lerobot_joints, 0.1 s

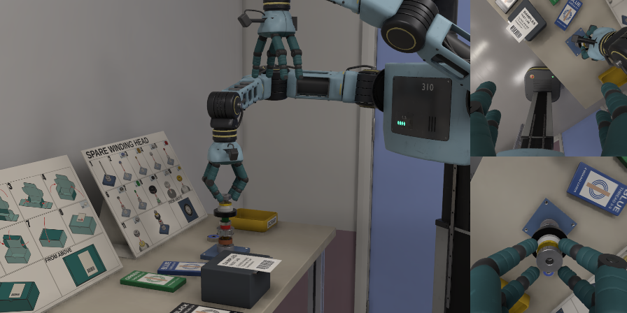R joints 96 43 -103 88 -85 82 -127, 528 -218 159, 0 0 -100, 99 -16 0, 21, tips 19 -19 131, 19 18 131, -19 19 131, -19 -19 131. L joints 129 -16 -102 31 -50 110 -39, 469 -72 459, 0 0 -100, 0 -100 0, 112, tips 19 66 131, 19 -66 131, -19 -66 131, -19 66 131. Torso joints 776. Base. Camera 1129 1090 498, -43 -89 -17, -90 43 -1
{"right_j1.pos": 96.2, "right_j2.pos": 43.4, "right_j3.pos": -102.6, "right_j4.pos": 87.6, "right_j5.pos": -85.0, "right_j6.pos": 81.7, "right_j7.pos": -127.4, "right_grip.pos": 19, "right_thumb_x.pos": 18.8, "right_thumb_y.pos": -19.2, "right_thumb_z.pos": 130.8, "right_index_x.pos": 18.6, "right_index_y.pos": 18.5, "right_index_z.pos": 131.0, "right_middle_x.pos": -18.6, "right_middle_y.pos": 18.7, "right_middle_z.pos": 130.9, "right_ring_x.pos": -18.6, "right_ring_y.pos": -18.7, "right_ring_z.pos": 131.0, "left_j1.pos": 129.1, "left_j2.pos": -16.4, "left_j3.pos": -102.2, "left_j4.pos": 31.3, "left_j5.pos": -50.3, "left_j6.pos": 109.8, "left_j7.pos": -39.3, "left_grip.pos": 100, "left_thumb_x.pos": 18.6, "left_thumb_y.pos": 66.1, "left_thumb_z.pos": 131.0, "left_index_x.pos": 18.6, "left_index_y.pos": -66.1, "left_index_z.pos": 131.0, "left_middle_x.pos": -18.6, "left_middle_y.pos": -66.1, "left_middle_z.pos": 131.0, "left_ring_x.pos": -18.6, "left_ring_y.pos": 66.1, "left_ring_z.pos": 131.0, "t1.pos": 775.8, "forward.pos": 0.0, "left.pos": 0.0, "turn_left.pos": 0.0}

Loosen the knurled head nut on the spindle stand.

{"right_j1.pos": 96.3, "right_j2.pos": 43.4, "right_j3.pos": -102.9, "right_j4.pos": 87.6, "right_j5.pos": -84.9, "right_j6.pos": 81.3, "right_j7.pos": -87.9, "right_grip.pos": 20, "right_thumb_x.pos": 18.7, "right_thumb_y.pos": -19.1, "right_thumb_z.pos": 130.8, "right_index_x.pos": 18.6, "right_index_y.pos": 20.3, "right_index_z.pos": 130.9, "right_middle_x.pos": -18.6, "right_middle_y.pos": 18.7, "right_middle_z.pos": 130.8, "right_ring_x.pos": -18.6, "right_ring_y.pos": -19.8, "right_ring_z.pos": 130.9, "left_j1.pos": 129.0, "left_j2.pos": -16.4, "left_j3.pos": -102.3, "left_j4.pos": 31.2, "left_j5.pos": -50.3, "left_j6.pos": 109.9, "left_j7.pos": -39.4, "left_grip.pos": 100, "left_thumb_x.pos": 18.6, "left_thumb_y.pos": 66.1, "left_thumb_z.pos": 131.0, "left_index_x.pos": 18.6, "left_index_y.pos": -66.1, "left_index_z.pos": 131.0, "left_middle_x.pos": -18.6, "left_middle_y.pos": -66.1, "left_middle_z.pos": 131.0, "left_ring_x.pos": -18.6, "left_ring_y.pos": 66.1, "left_ring_z.pos": 131.0, "t1.pos": 775.8, "forward.pos": 0.1, "left.pos": 0.1, "turn_left.pos": 0.0}
